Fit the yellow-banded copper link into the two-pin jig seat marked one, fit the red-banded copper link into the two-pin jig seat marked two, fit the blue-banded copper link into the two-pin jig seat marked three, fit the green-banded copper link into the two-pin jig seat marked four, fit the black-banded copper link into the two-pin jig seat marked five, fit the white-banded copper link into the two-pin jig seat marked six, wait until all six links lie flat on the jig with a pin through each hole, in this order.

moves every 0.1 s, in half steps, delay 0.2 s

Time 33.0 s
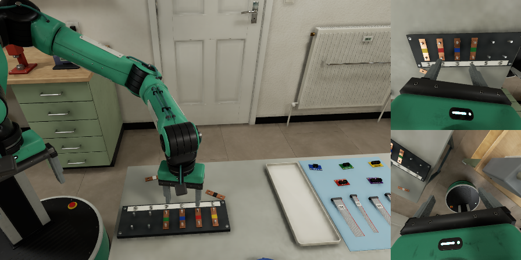C535 R415602335500600500433500425110e340579290 L492644366500600500402499519070e454591452

L575508553500526500500
L565514545500524498500
L541520530500524498500
L522520516500522498500
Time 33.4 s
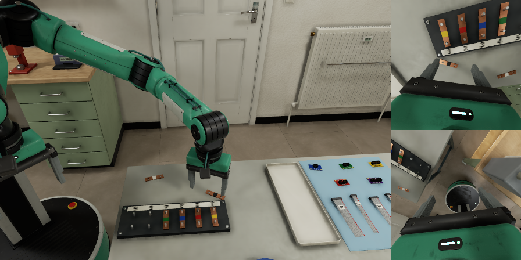C535 R415602335500600500433500426110e340579290 L508646377499600500407499537081e456587455

L506514507500514498500
hold
hold
L498496500502500500500
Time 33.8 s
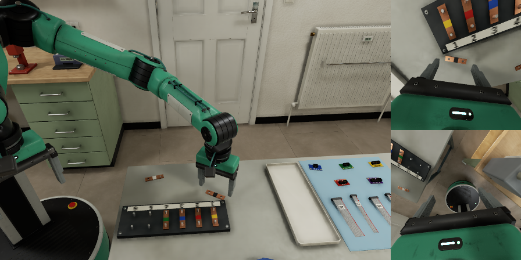C535 R415602335500600500433500425110e340579290 L511650379500600500411500547081e456588455

hold
hold
hold
hold
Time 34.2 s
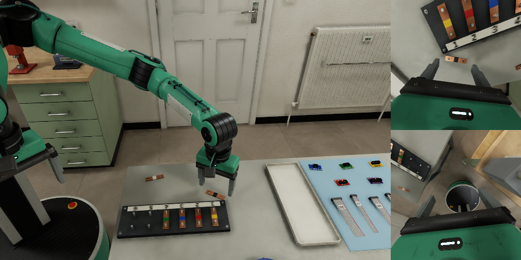C535 R415602335500600500433500426110e340579290 L511650379500600501412500547081e456587455

L496496499
L494496499
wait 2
L498498500
hold
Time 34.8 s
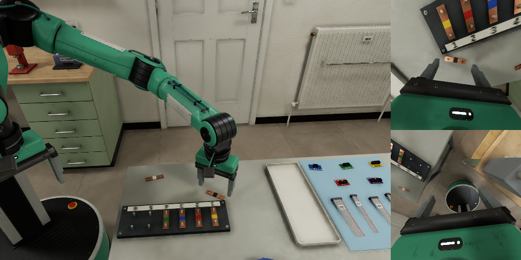C535 R415602335500600500433500426110e340579290 L511649379500600501411500547081e456587455

L498506498
L498520498e499502488
L498526500500500500494
L498522500
L498514500498500500491
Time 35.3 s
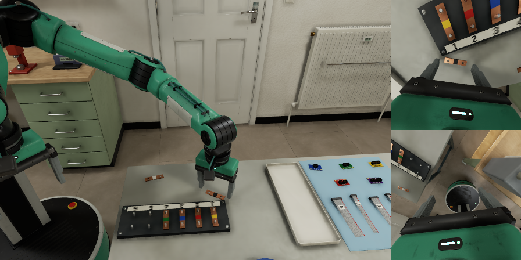C535 R415602335500600500433500426110e340579290 L511653379500600501412500547075e456588454

L496506501
L498500500
hold
L498498498500500500460
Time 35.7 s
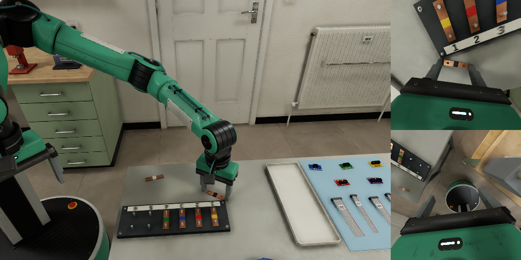C535 R415602335500600500433500425110e340579290 L511656379499600500412500547066e455589454

L498498498500500500460
L496498501500500500490
L496498501502500500490
L496498501502500500490
hold
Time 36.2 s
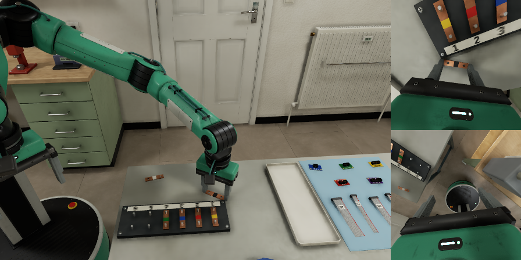C535 R415602335500600500433500426110e340579290 L511656379499600500412500547060e455589453

L498498500
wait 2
L496476501500516500500
L489452496500534500500
L463440481500540500500
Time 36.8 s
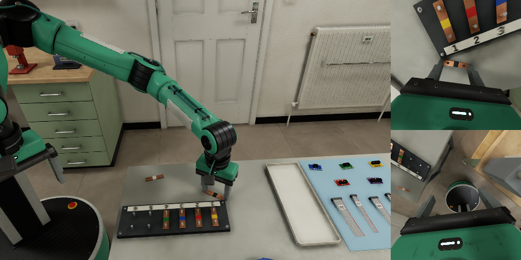C535 R415602335500600500433500426110e340579290 L511655379499600501412499547060e456588454

L433448466500540500500
L413464458500540500500
L406482453500542500500
L403494450500542500500
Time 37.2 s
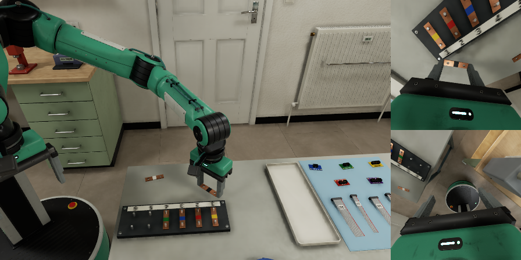C535 R415602335500600500433500426110e340579289 L502645374500600500429500570060e457586456

L403498450500540502500
L403500450500540502500e494508471
L405502449498540500500e494508471
L415508457500540500500
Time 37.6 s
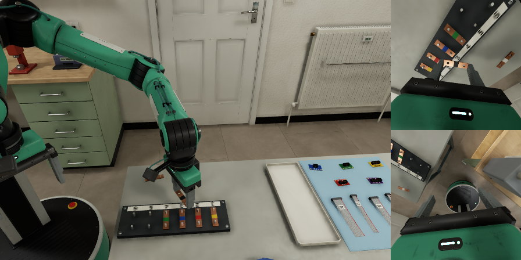C535 R415602335500600500433500425110e340579290 L482644364500600501453499588060e455589453

L431514466500540500500
L456516477500540500500
L475514489500538500500
L489508496500524500500
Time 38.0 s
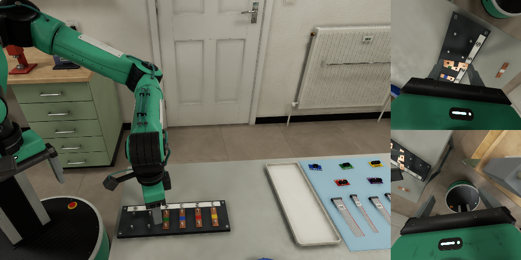C535 R415602335500600500433500425110e340579290 L467646355500600500481500598060e454591448

hold
hold
hold
hold
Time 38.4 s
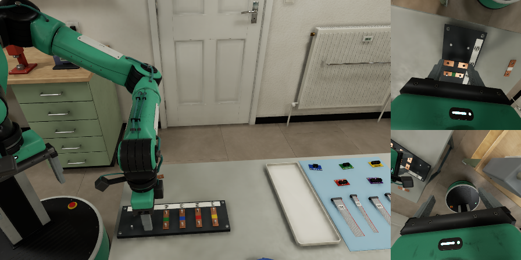C535 R415602335500600500433500426110e340579290 L465648354500600500495500600060e454591447

hold
L500500502
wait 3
L496498501500500502500
L496500501
L498502498
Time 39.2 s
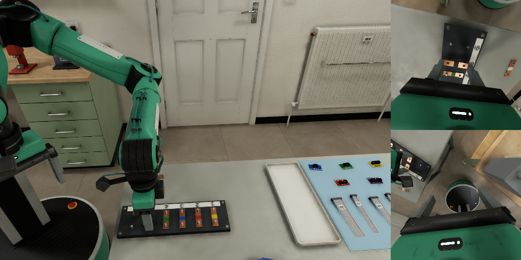C535 R415602335500600500433500426110e340579290 L465648355500600500495500600060e454591447

L498504498
L498508500
L498510500
L498512500
